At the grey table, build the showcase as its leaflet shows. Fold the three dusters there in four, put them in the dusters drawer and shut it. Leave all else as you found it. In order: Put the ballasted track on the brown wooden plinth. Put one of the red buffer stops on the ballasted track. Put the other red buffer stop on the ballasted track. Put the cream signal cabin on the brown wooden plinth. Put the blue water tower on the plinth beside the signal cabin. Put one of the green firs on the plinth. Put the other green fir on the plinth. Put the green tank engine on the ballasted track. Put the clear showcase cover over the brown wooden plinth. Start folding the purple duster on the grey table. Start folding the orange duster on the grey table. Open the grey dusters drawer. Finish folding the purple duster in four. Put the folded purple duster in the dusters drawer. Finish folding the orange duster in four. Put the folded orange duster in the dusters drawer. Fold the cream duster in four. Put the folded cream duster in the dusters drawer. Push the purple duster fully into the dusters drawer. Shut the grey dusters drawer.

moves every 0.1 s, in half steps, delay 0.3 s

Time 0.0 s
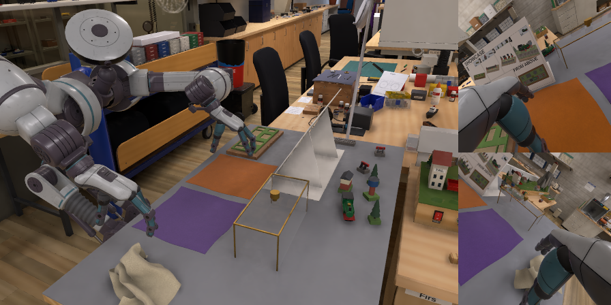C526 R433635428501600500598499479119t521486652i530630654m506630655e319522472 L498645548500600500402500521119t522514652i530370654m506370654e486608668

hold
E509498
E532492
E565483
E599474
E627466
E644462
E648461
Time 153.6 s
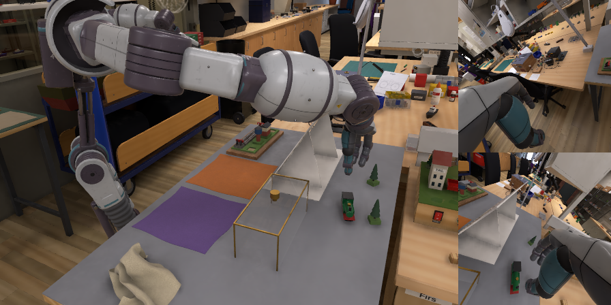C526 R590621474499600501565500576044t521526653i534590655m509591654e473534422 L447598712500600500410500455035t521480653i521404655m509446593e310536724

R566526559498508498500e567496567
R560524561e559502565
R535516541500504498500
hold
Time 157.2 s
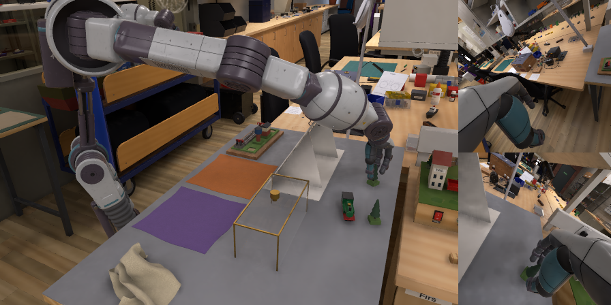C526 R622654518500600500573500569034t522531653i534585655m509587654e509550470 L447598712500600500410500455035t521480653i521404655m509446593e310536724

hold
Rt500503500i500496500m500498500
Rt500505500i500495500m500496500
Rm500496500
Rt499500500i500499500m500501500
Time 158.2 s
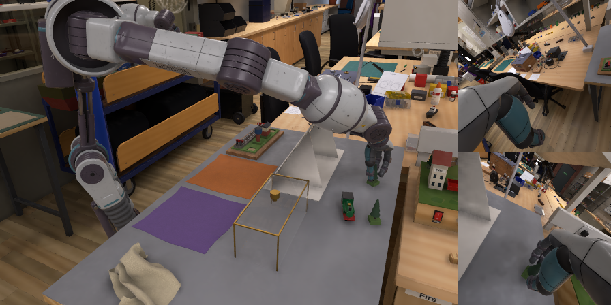C526 R622655518500600500573500569027t522534653i534581655m509584654e509550470 L447598712500600500410500455035t521480653i521404655m509446593e310536724

Rt500504500i500495500m500496500
Rt500504500i500495500m500496500
Rt500504500i500495500m500496500
Rt500499500i500500499m500496501
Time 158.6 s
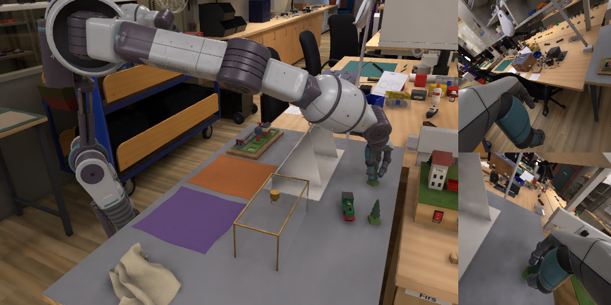C526 R622655518500600500573500569017t521539653i534575655m509578654e509550470 L447598712500600500410500455035t521480653i521404655m509446593e310536724

Rm500496500
Rt500502499i500498499m500498500
Rt501507499i499496500m500500499
hold
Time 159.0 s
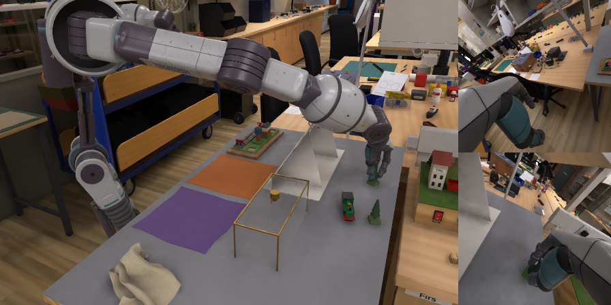C526 R622655518500600500573500569015t521538654i534574654m509574655e509550470 L447598712500600500410500455035t521480653i521404655m509446593e310536724

hold
Ri500496499m500499499
Rm500498499
hold
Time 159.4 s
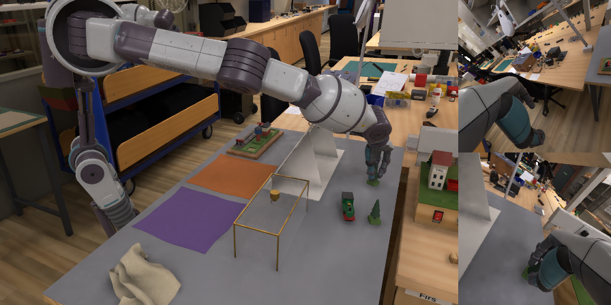C526 R622655518500600500573500569013t521540654i534573655m509575654e509550470 L447598712500600500410500455035t521480653i521404655m509446593e310536724

hold
hold
hold
R500484498
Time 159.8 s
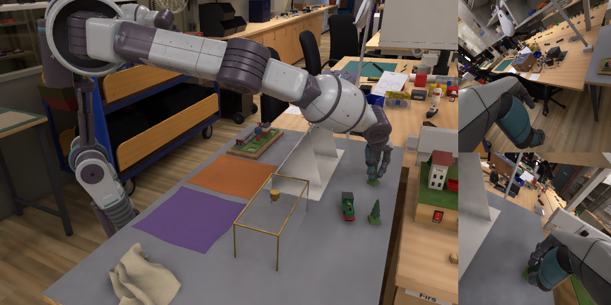C526 R622655518500600500573500569013t521540654i534573655m509575654e509550470 L447598712500600500410500455035t521480653i521404655m509446593e310536724

R500466494
R499444488500502500500
R491436481
R483434463
R476440446
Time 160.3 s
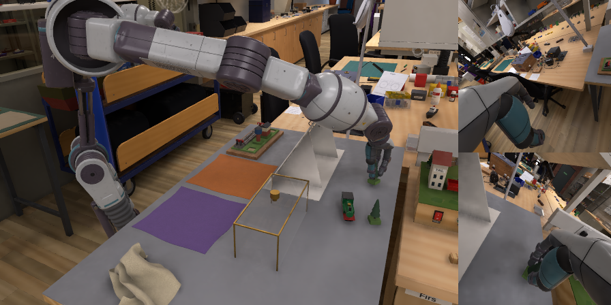C526 R622651517500600500573500569013t521540654i535573655m509575654e508546467 L447598712500600500410500455035t521480653i521404655m509446593e310536724

R469450433
R465456427
R464456423i499496498e457476432
R462456425t501506498e455476436
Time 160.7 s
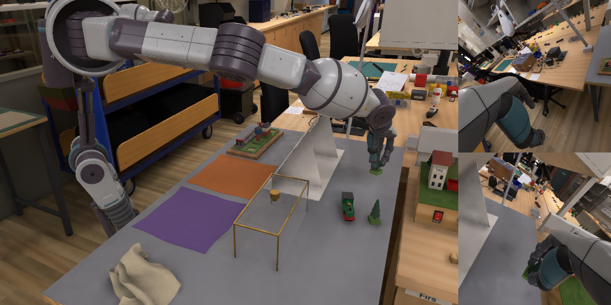C526 R618638509501600500573500568013t521540654i535573655m509575654e502538454 L447598712500600500410500455035t521480653i521404655m509446593e310536724

R457460429i498495498e451480436
R451464432e445488434
R441472435502498502500e439494431
R435472439502498502500i499495499e431496430
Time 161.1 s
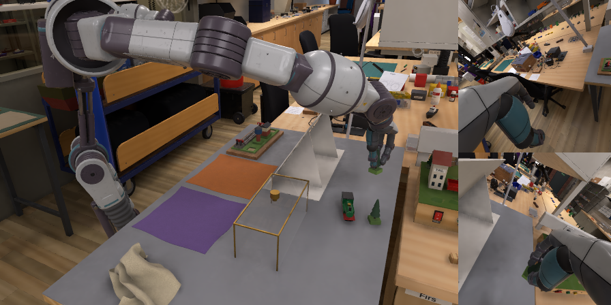C526 R611629493501600500573500568012t521541653i534573655m509575654e492533440 L447598712500600500410500455035t521480653i521404655m509446593e310536724

R428476440500498502500
R428476442500498502500
R428478444
R428478444500498502500
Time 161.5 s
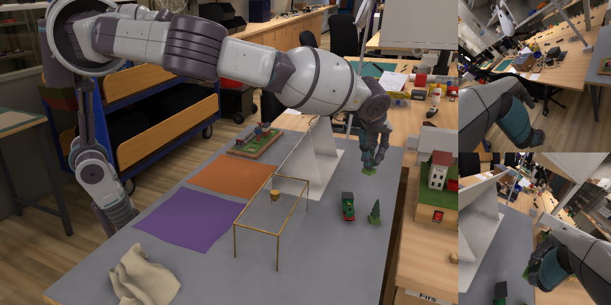C526 R598623480500600500573500569012t521541653i534573655m509575654e478533426 L447598712500600500410500455035t521480653i521404655m509446593e310536724

R428478444
R428480446502496502500
R425482462
R421484480e423526462
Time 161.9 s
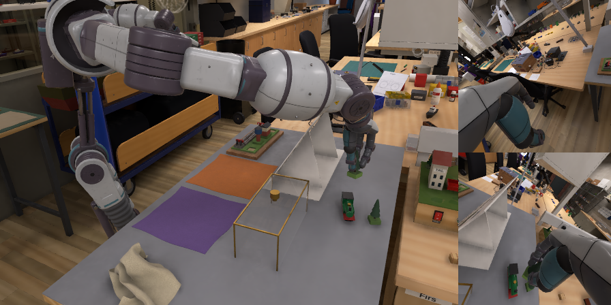C526 R583618468500600500572500570012t521541653i534573655m509575654e461537414 L447598712500600500410500455035t521480653i521404655m509446593e310536724

R417490506500498502500e424528468
R416494524500496500500
R415496536
R413500537500496502500
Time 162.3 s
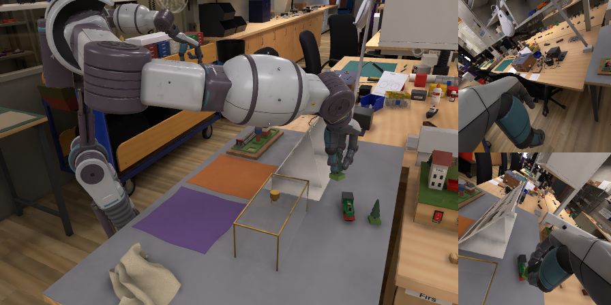C526 R565615462500600500571500571012t521541653i534573655m509575654e444542406 L447598712500600500410500456035t521480653i521404655m509446593e310536724

R415498540
R415498538502496502500e439518485
R415498538e439520487
R417498540e443514490
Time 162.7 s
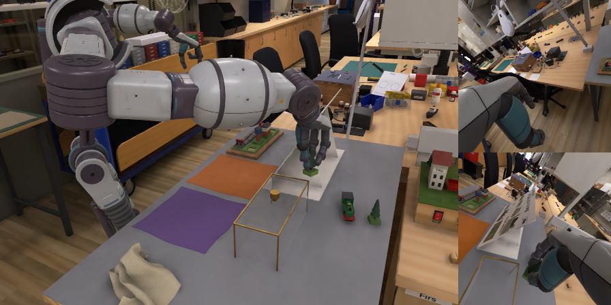C526 R548614470500600500569500573012t521541653i534573655m509575654e431545401 L447598712500600500410500455035t521480653i521404655m509446593e310536724

R426500550500498502500e460504493
R443502562e482500497
R464504575e510496501
R479508585502502500500e532490504
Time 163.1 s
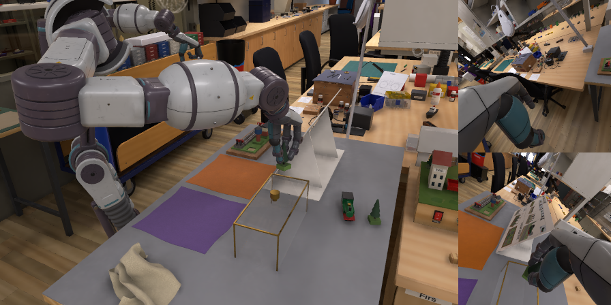C526 R532614477500600500568500573012t521541653i534573655m509575654e419548399 L447598712500600500410500455035t521480653i521404655m509446593e310536724

R489510591502504500500e550486508
R489512593e561486513
R489510593500504500500e565488515
R489508593500504500500
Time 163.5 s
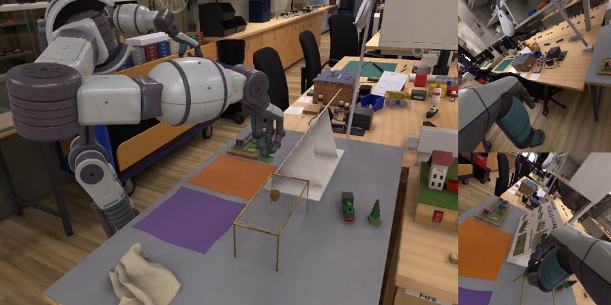C526 R525615493500600500568500573012t521541653i534573655m509575654e425546400 L447598712500600500410500455035t521480653i521404655m509446593e310536724

R489508593500504500500
R489510593502504500500
R489510593502504500500
R491510594500504500500
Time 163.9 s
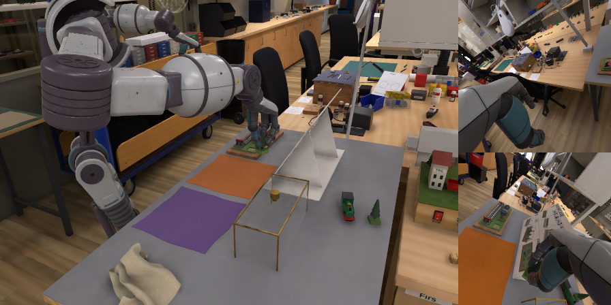C526 R523617514499600500571501571012t521541653i534573655m509575654e440543404 L447598712500600500410500455035t521480653i521404655m509446593e310536724

R495510594500506500500
R505508593500510500500
R515506591500518500500e605470566
R523504590500524498500e608470581
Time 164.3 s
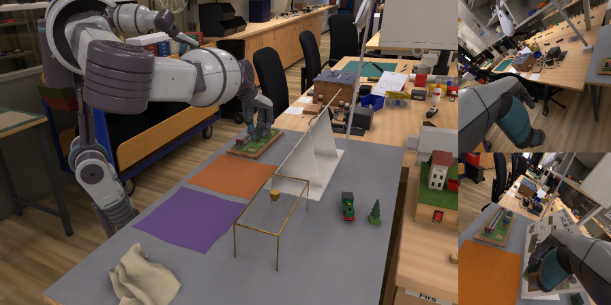C526 R521619531499600500573501569012t521541653i534573655m509575654e459538412 L447598712500600500410500455035t521480653i521404655m509446593e310536724

R529500589500526498500e604472588
R528504582500526500500e594482587
R518500554e558490559
R506502521500506498500e522498524
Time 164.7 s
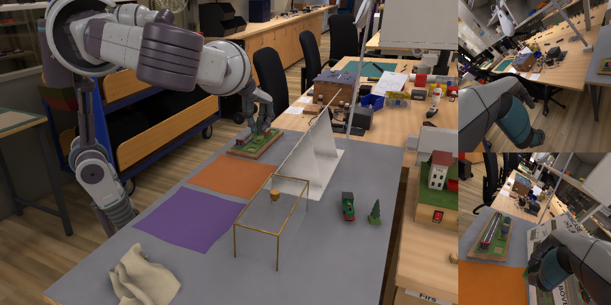C526 R525620552499600500582501557012t521541653i534573655m509575654e481532428 L447598712499600500410500455035t521480653i521404655m509446593e310536724

hold
hold
hold
hold
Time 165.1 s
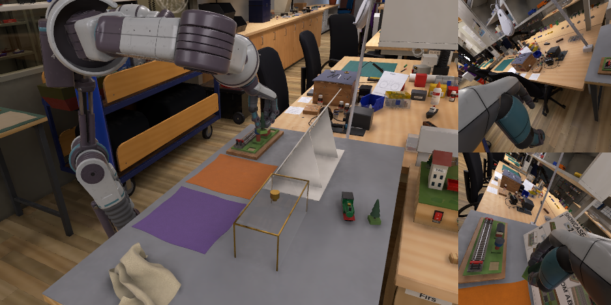C526 R528620560500600500586500550012t521541653i534573655m509575654e488531436 L447598712500600500410500455035t521480653i521404655m509446593e310536724

R513502537500512500500
R527502572500522500500
R533504595500526500500e584488613
R533506595498528500500e577488616
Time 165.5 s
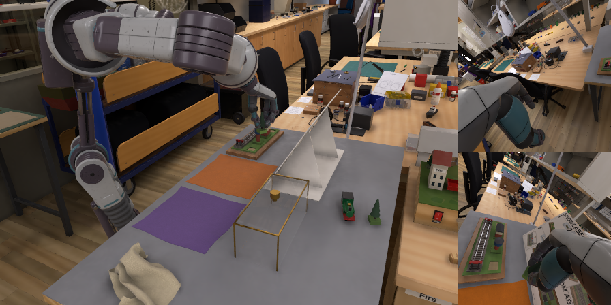C526 R528620561500600501588500548012t521541653i534573655m509575654e490531438 L447598711500600500410500456035t521480653i521404655m509446593e310536724

R531502593498528498500e569492620
R529500591500528498500e557498617
R529502587500528498500e551502614
R531502589500528498500e543504616
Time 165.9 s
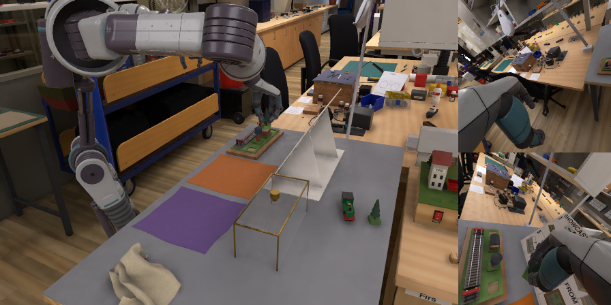C526 R534621578499600500595501532012t521541653i534573655m509575654e506529462 L447598712499600500410499455035t521480653i521404655m509446593e310536724

R531506591500526500500e537506617
R531502593500526498500e529506615
R525512588500528498500e525512616
R519518586500528498500
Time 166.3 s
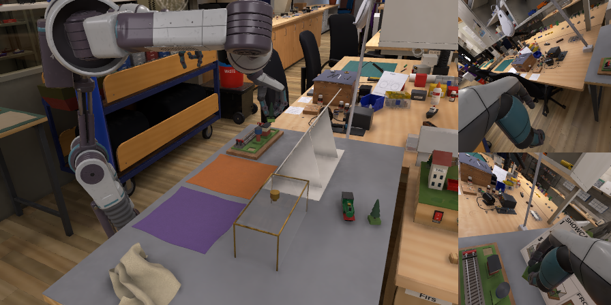C526 R541622598500600501599500511012t521541653i534573655m509575654e515529485 L447598712500600500410500455035t521480653i521404655m509446593e310536724

R511526585500528500500
R504538583498528500500
R498548576500528498500e499536612
R497554568500526498500
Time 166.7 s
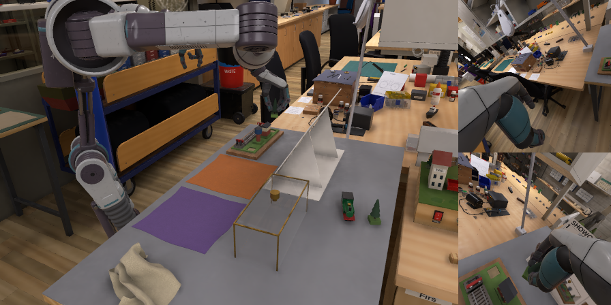C526 R546624614500600501600501493012t521541653i534573655m509575654e519533509 L447598712499600500410500455035t521480653i521404655m509446593e310536724

R496560548500516498500
R496566528500506498500
R497560508e496532524
R498544500
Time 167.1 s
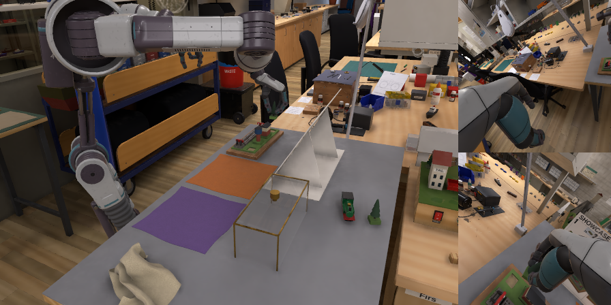C526 R545636630499600500596501474012t521541653i534573655m509575654e518542529 L447598712500600500410500455035t521480653i521404655m509446593e310536724

R498524498
hold
hold
R500500500
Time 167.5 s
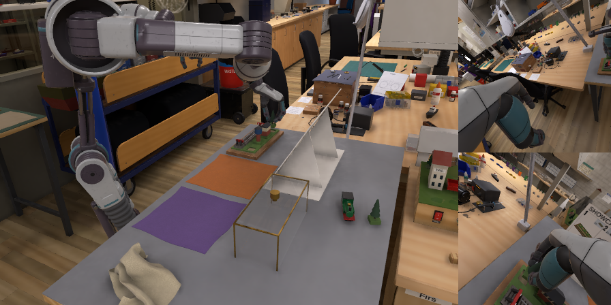C526 R545645632500600500596500473012t521541653i534573655m509575654e518547532 L447598712500600500410500455035t521480653i521404655m509446593e310536724

hold
R502502500500502500500
R502504500500504500500
R500506502500506500500
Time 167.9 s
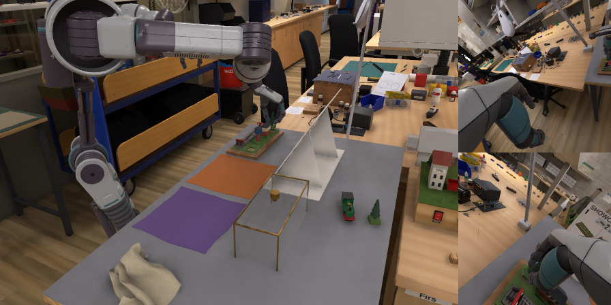C526 R545646631500600501596500473012t521541653i534573655m509575654e518547532 L447598712500600500410500455035t521480653i521404655m509446593e310536724

R500506502500506500500
R500506502500506500500
R502506500
R502506500500504500500
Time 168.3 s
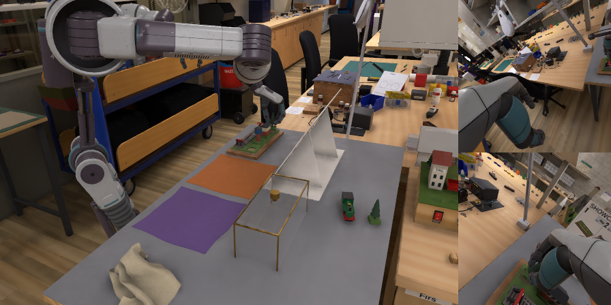C526 R545647632500600501595500469012t521541653i534572655m509575654e517548533 L447598712500600500410500455035t521480653i521404655m509446593e310536724

R502506500500504500500
hold
hold
hold
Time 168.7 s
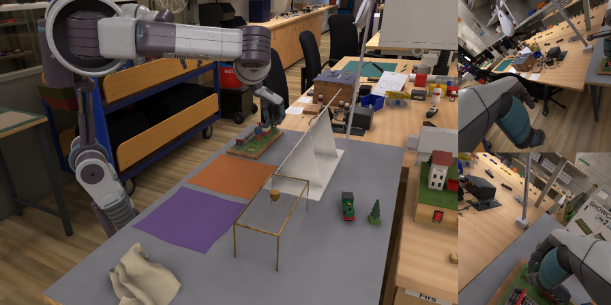C526 R545648632500600501594500467012t521541653i534572655m509575654e517549534 L447598712500600500410500455035t521480653i521404655m509446593e310536724

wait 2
R500502500
R500504500
R500504500
R500500500
hold
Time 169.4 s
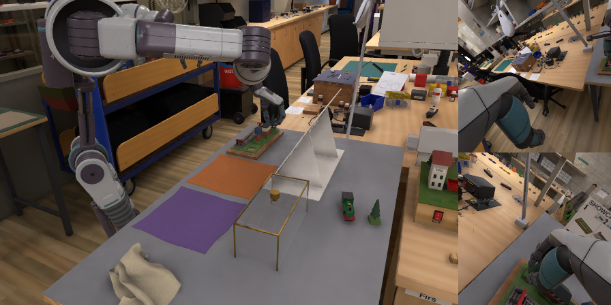C526 R545648632500600501594500467012t521541653i534572655m509575654e517550534 L447598712500600500410500455035t521480653i521404655m509446593e310536724

hold
hold
hold
hold
